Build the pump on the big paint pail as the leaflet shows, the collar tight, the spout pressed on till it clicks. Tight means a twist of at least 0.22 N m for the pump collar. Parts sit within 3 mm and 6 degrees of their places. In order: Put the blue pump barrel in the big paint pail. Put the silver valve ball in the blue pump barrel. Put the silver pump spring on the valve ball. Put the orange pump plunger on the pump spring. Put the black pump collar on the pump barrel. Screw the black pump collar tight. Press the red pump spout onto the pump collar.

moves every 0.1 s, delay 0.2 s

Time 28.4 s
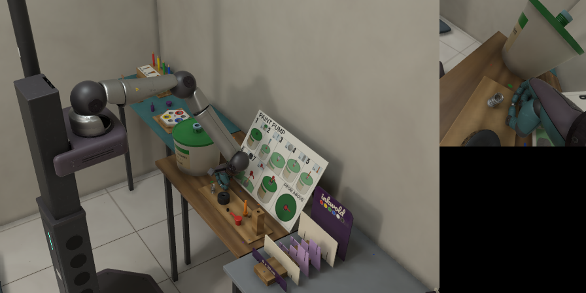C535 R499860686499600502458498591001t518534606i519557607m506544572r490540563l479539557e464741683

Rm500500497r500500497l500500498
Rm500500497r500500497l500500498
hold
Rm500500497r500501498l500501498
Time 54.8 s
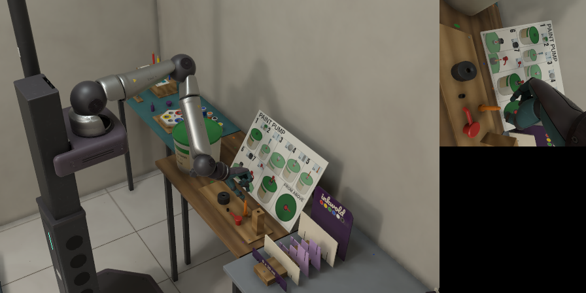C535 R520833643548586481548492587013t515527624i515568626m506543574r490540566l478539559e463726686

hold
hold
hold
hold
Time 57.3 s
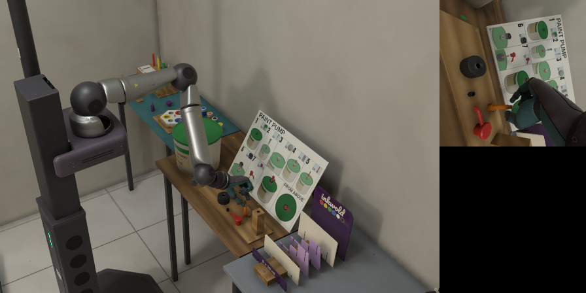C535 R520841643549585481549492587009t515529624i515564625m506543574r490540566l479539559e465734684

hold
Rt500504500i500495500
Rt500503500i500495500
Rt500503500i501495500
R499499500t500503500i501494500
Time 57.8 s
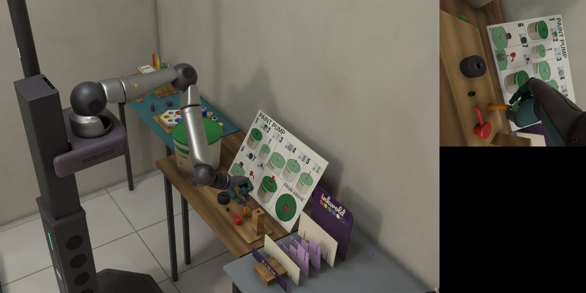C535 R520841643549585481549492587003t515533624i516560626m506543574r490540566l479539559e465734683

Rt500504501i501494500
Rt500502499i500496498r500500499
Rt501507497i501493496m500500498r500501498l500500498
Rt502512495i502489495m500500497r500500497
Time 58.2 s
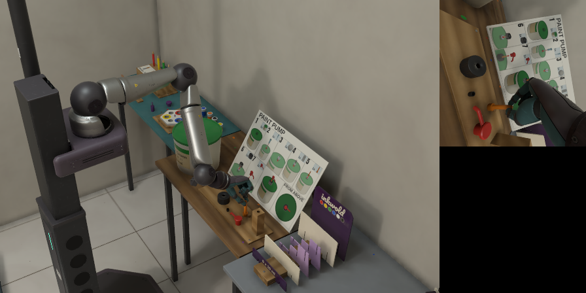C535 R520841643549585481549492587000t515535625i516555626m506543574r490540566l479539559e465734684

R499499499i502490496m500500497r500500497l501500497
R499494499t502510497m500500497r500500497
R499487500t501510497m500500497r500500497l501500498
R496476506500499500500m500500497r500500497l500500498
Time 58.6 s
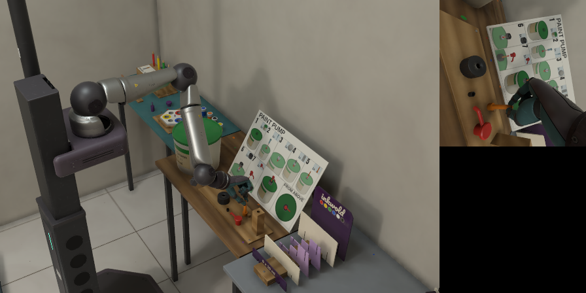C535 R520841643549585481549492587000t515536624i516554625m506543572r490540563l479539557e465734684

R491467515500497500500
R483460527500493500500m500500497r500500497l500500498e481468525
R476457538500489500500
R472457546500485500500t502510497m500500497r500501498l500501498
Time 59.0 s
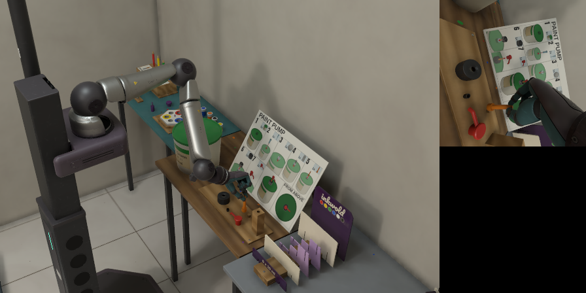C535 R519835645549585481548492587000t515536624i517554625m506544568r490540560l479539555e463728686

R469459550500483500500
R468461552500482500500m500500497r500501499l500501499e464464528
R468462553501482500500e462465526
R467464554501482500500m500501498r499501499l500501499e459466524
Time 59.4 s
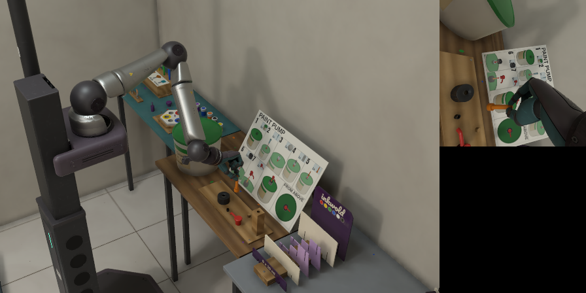C535 R511821659551585488535492593000t515536624i517554625m506544565r490540558l479540552e455717696

R467464554501482501500e457465521
R467466554500482501500
R467467555500482500500r500501499
R467469555500482500500
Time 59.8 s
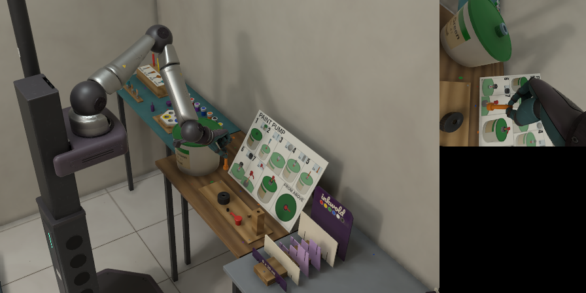C535 R501809677553585499515491598000t515536624i517554625m506545563r490541557l478541551e441705704

R467470555500482500500e453468509
R466471556500482500500e453470506
R466472556500482500500e452472504
R466475557501483501500e455475501
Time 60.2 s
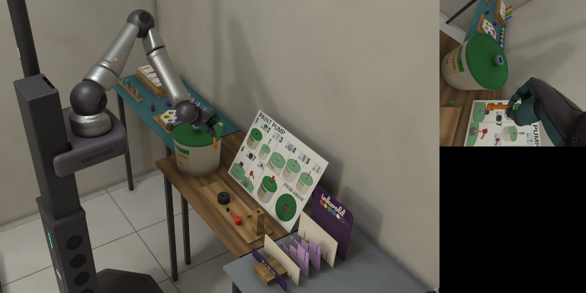C535 R490799696551585510495492600000t515536624i517554625m506545563r490542556l478541551e426693708

R467479556501484501500
R471487549501488500500
R476496540500492500500
R484505526
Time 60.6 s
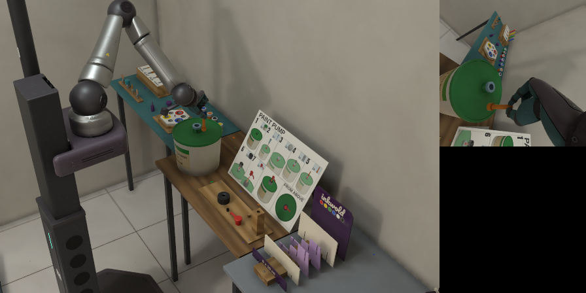C535 R479790716548585520475492597000t515536624i517554625m506545563r490542556l478541551e411685709

R492510513
R497510503
R499506499501500500500
hold
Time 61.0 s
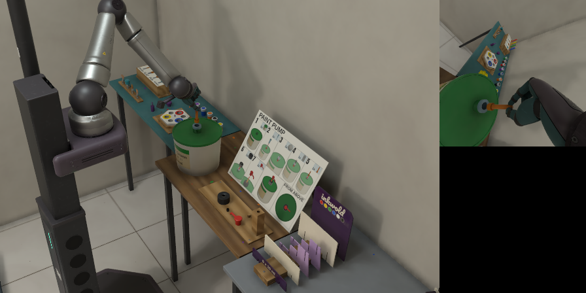C535 R473791727547586523469492595000t515536624i517554625m506545563r490542556l478541551e405684710

hold
R500499499
hold
hold
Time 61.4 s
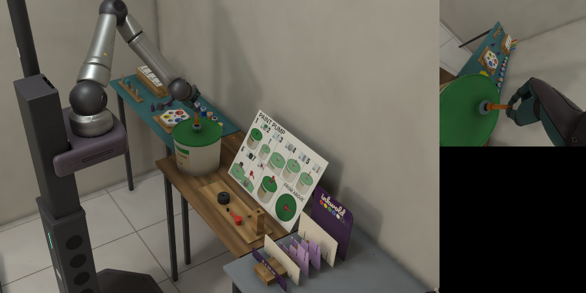C535 R473792727547585523469491595000t515536624i517554625m506545563r490542556l478541551e405685711

hold
R500499498
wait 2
R500501498
R501503498500500499500
R501504498t503510497i501491497r500501500
R500504498
R500504498
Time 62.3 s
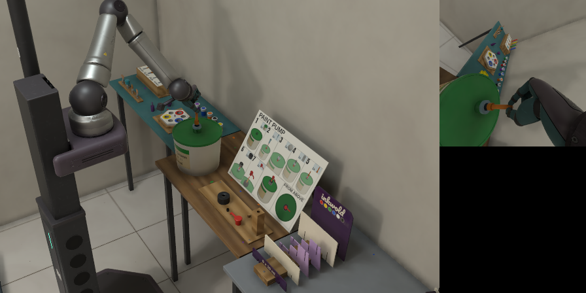C535 R473793727547585523469491595000t515536624i517554625m506545563r490542556l478541551e405685711

R499505498
R500507498
R500508499e501509505
Re500509505
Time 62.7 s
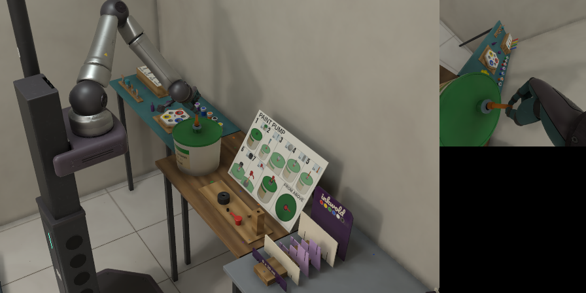C535 R473795727547585523469492595000t517537624i516555625m506545563r490543556l478541551e406687712

hold
R500506499
hold
hold
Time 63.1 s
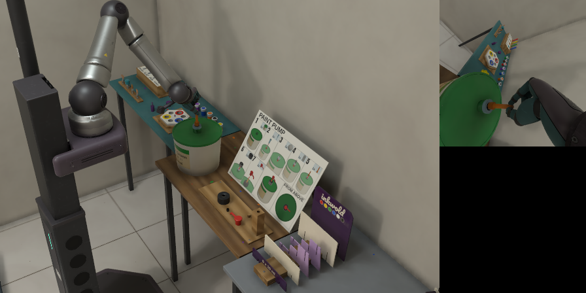C535 R473795727548585524469491595000t515537624i516555625m506545563r490543556l478541551e406688712

R500502499
R500498499499500501500
R501494499
R501491499499500501500
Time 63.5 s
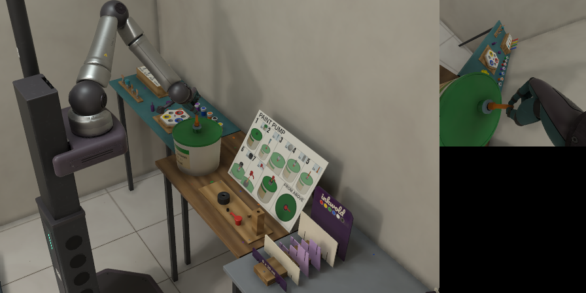C535 R473795727547585523469491595000t515537624i516555625m506545563r490543556l478541551e406687712

hold
R499494498
hold
Rt500509497i502490496
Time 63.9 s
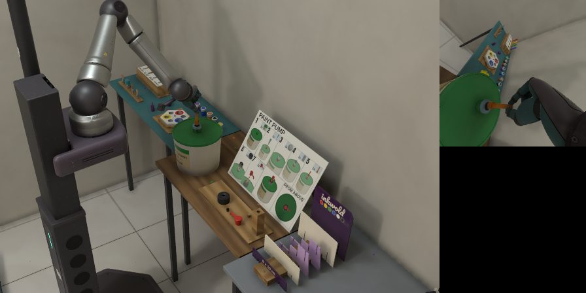C535 R473793727547586523469492595000t517537624i516555625m506545563r490543556l478541551e405685711

hold
hold
hold
R500500499499500499500
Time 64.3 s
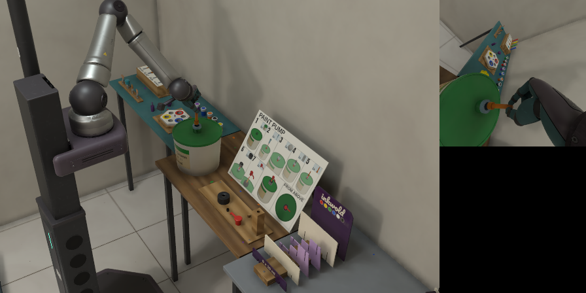C535 R473793727547586522469492595000t516537624i517555625m506545563r490543556l478541551e405685711

R500500499497500499500
R500500500496500498500
R499501500496500498500
R499502499
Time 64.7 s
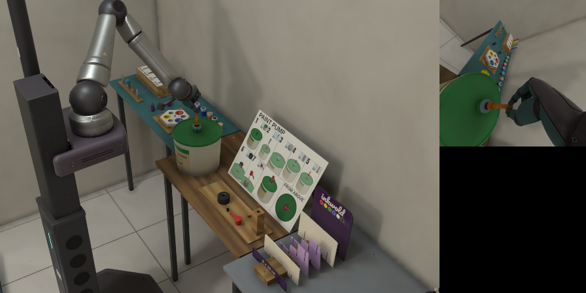C535 R473793727548586520469495595000t516537624i517555625m506545563r490543556l478541551e404685711

R500503498
R500504498
R500505499
R499507499
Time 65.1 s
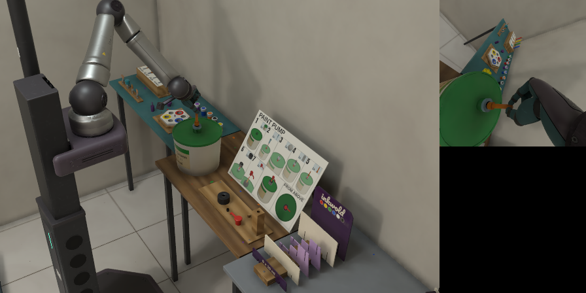C535 R473794727549585518469497595000t516537624i517555625m506545563r490543556l478541551e403685711

R499508499
R499507498
hold
hold
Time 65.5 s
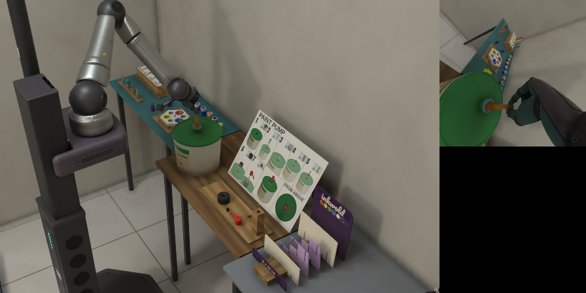C535 R473795727549585519469497595000t514537623i516556625m506545563r490543556l478541551e403686712

hold
hold
hold
hold
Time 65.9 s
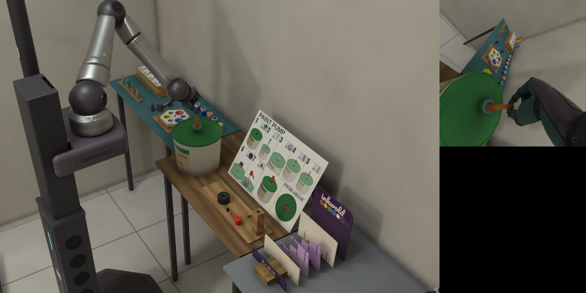C535 R473795728549585519469497595000t514538623i516556625m506545563r490543556l478541551e403687712

hold
R501501496500500501500t504507498
R501498496501500502500
R501495496502500503500
R501493496503500503500
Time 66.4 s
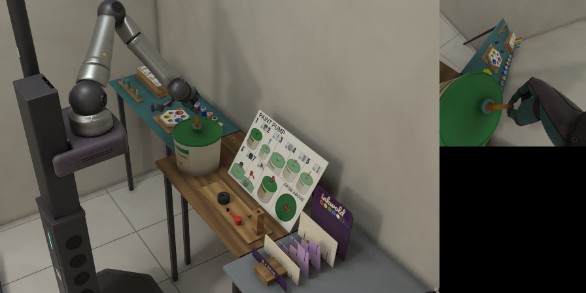C535 R473795727548585520469496595000t515538623i516556625m506545563r490543556l478541551e404686712

hold
R499495498
hold
hold
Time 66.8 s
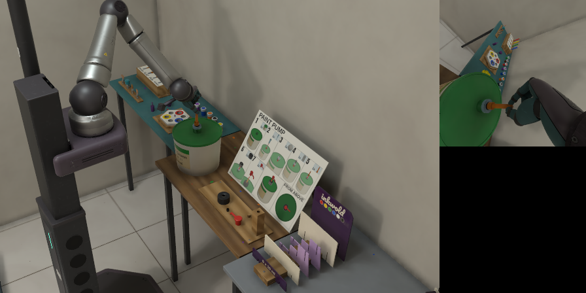C535 R473794727546586521469493595000t516537623i517555625m506545563r490543556l478541551e405685711

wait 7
R501500498
R502501498
hold
R501501499
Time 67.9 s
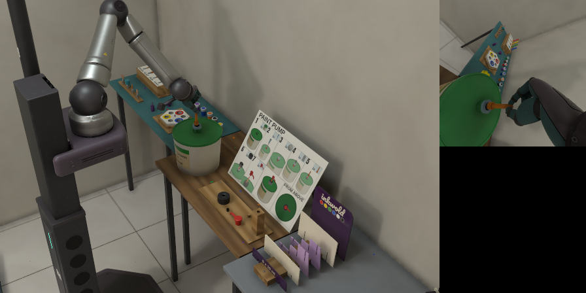C535 R473793727546586522469493595000t516537623i517555625m506545563r490543556l478541551e405685711

hold
hold
Rt500508497i501489496
hold
hold
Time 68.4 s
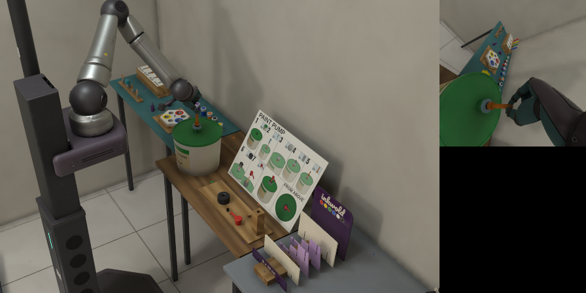C535 R474794727546586522469493595000t516537623i517555625m506545563r490543556l478541551e406686711

R500500498
R500501498
R500503498
R500505498
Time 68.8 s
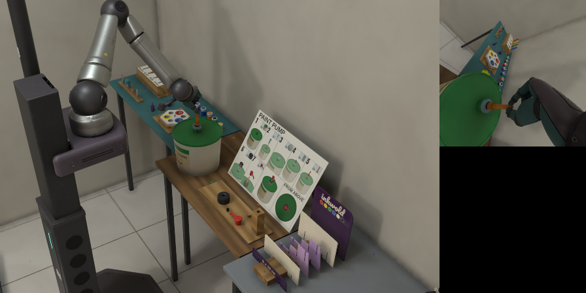C535 R474794727546586522469493595000t515536623i516555625m506545562r490543556l478541551e406686711

R499506498e500509504
R499507498
hold
hold
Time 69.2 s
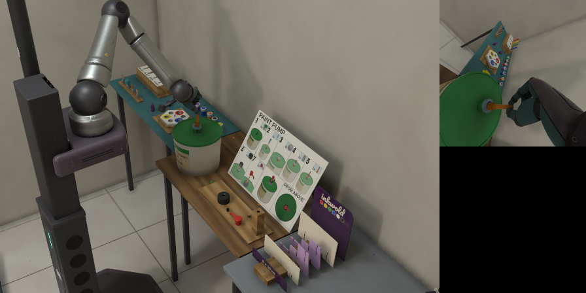C535 R474795727546586522469493595000t515537623i516555625m506545562r490543556l478541551e407687712

hold
R501504498
Rt504508498
R500503499
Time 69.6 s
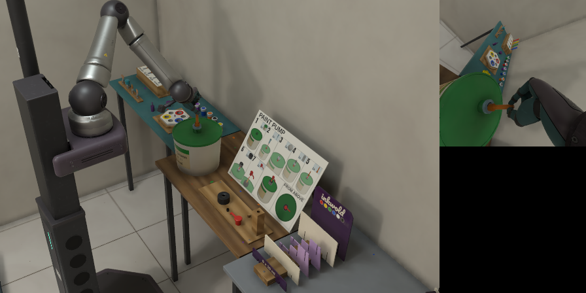C535 R473795727546586522468492595000t513537623i516555625m506545562r490543556l478541551e406688712

hold
R500502499
hold
hold
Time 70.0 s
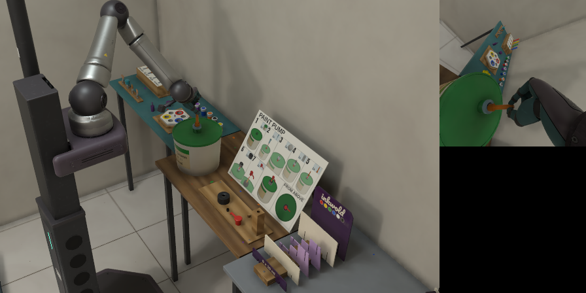C535 R473795727546586522469493595000t514537623i516555625m506545562r490543556l478541551e406687712

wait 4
R500500498
R500497498501500500500t505509498
R501495497502500500500
R501495496503500500500
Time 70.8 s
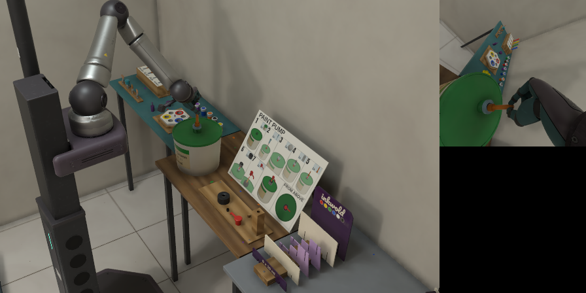C535 R473795727546586522469493595000t514537623i516555625m506545562r490543556l478541551e406687712

R502495494506500502500t502506499i501493498
R503497493508500504500t501504499i501495499m500500501
R504498493508500504500i501494498m500500502r500500501l500500501
R504499494507500504500
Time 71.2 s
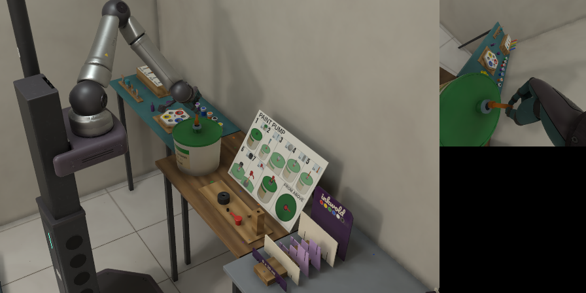C535 R474794726545586527469487594000t517536624i516556626m506545563r490543556l478541551e409687711

Rr500499501
hold
hold
hold
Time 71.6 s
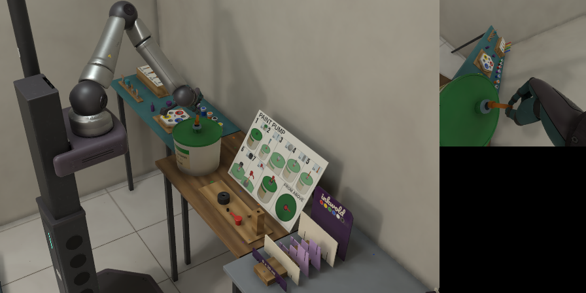C535 R475794725542585531469481593000t516536624i516555625m506545564r490542557l478541552e413688710

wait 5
Rt500506498m500500501
hold
Rl501500500
hold
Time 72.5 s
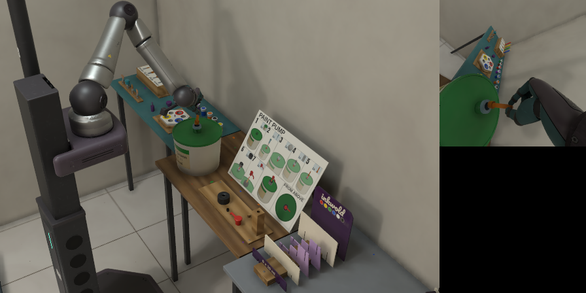C535 R475794725542585532469480593000t516536624i516555625m506545565r490542558l478541552e414688710

Rm500500499
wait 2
R499500498
hold
R499501498
R499500498
hold
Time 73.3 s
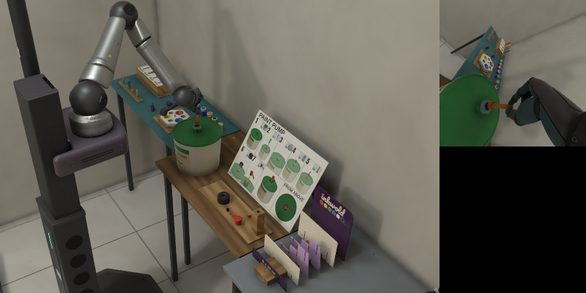C535 R474794725542585532469480593000t516536624i516555625m506545564r490542558l479541552e414688710

hold
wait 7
R500500497t499505498i501493498
hold
R500501496
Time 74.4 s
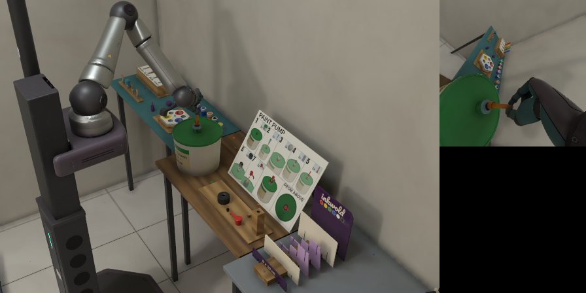C535 R474794725542585532469480593000t516536624i516555625m506545564r490542558l479541552e414688710

R500502497
R500503498
R500504498
hold
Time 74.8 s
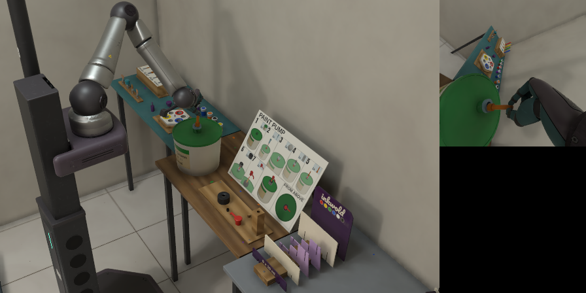C535 R474794724542585532469480593000t514536624i516555625m506545564r490542558l479541552e414688710

Rt502506499r500501500
Rt503507498i502492497r500501499
Rt503509498i502490497m500500499l500500499
Rt503509497i502489496
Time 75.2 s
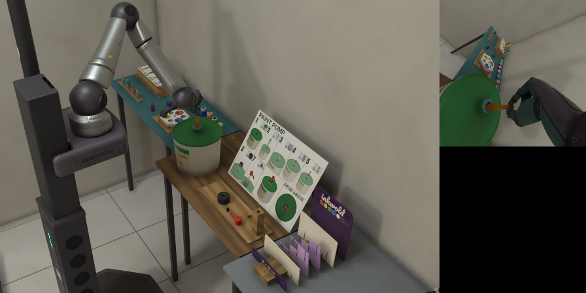C535 R474795724542585532469480593000t514536623i516555626m506545564r490542557l479541552e415689711

Rt503510497i502487495
Rr499500499
Rm500500499
hold
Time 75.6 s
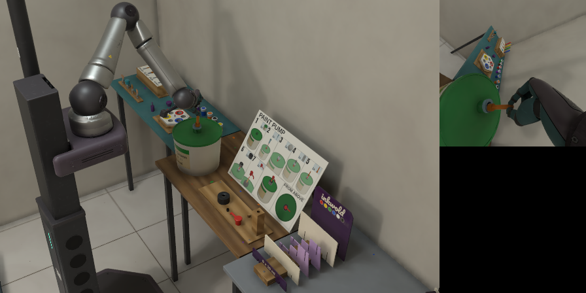C535 R474795724542585532469480593000t514537623i517555626m506545563r490543557l478541551e415689711

hold
hold
hold
hold
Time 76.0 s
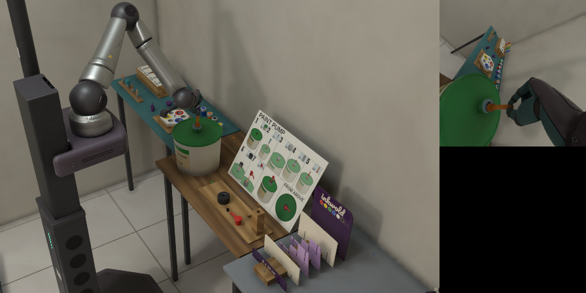C535 R474795724542585532469480593000t514537623i517555626m506545563r489543556l478541551e415689711

R499502499
R498501500
R498501501
R497501502
hold
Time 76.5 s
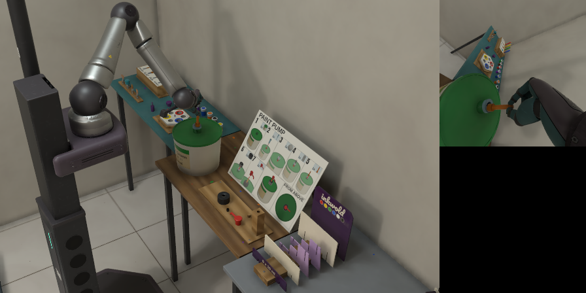C535 R474795725542585532469480593000t515537623i517555626m506545563r489543556l478541551e415689711

hold
hold
hold
Rt504510497i501488495
